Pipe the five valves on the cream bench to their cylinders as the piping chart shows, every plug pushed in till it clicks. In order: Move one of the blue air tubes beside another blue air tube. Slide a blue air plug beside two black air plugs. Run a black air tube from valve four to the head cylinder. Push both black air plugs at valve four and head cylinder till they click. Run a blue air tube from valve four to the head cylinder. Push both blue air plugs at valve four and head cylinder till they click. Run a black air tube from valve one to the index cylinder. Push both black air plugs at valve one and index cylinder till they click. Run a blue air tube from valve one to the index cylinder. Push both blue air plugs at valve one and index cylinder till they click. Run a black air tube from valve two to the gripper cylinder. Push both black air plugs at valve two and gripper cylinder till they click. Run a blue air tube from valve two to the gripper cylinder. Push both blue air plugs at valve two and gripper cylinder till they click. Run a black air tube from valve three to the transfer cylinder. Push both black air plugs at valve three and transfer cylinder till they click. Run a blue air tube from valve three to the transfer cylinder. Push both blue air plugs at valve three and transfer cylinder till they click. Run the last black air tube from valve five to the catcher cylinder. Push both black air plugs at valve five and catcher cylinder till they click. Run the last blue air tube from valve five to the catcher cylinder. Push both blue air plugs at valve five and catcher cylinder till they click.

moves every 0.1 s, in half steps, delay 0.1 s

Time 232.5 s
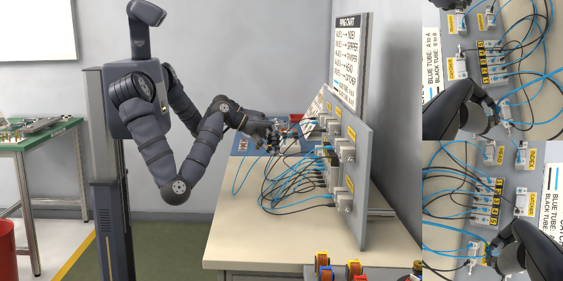C515 R550600579551563442576497565000t512537624i516558626m507545563r490543557l478541552e468617543 L551604655566564541445503583000t513463625i516442626m507456564r490457557l478458552e483612720

R585482498499462502500 L553454441500534500500m500499499r500500499
R585498498499462502500 L557460446499536502500t503486495r500500499
R581514505502462501500 L560462448499536502500
R564540514502464501500 L563466452499536502500
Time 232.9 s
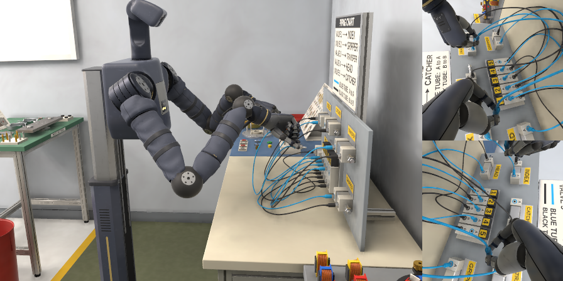C515 R568596580564564458555499583000t512537624i516558626m507545563r490543556l478542551e477608537 L562595641573564524468502595000t512463624i516442626m507455563r490457556l478458551e496605715

R547564519502464501500 L566470454501536503500
R530578521499462502500 L569474460502536501500
R518582520499464502500 L569480465500534500500
R517574515499468502500e496500495 L563490473499530502500
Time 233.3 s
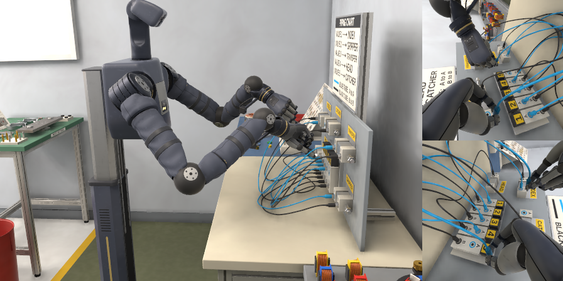C515 R580607585573565477531500595000t512537625i516558626m507545563r490543556l478542551e479605534 L576588630576565505494500600000t512463624i516442626m507455563r490457556l478458551e507596711

R522564511501472503500 L555498480499524502500
R525544506502484501500 L542504488500514500500
R522526502500494500500t503513495i502487495 L531508495
R512512500t503509497i502491497 L515504498t503488496i502513495
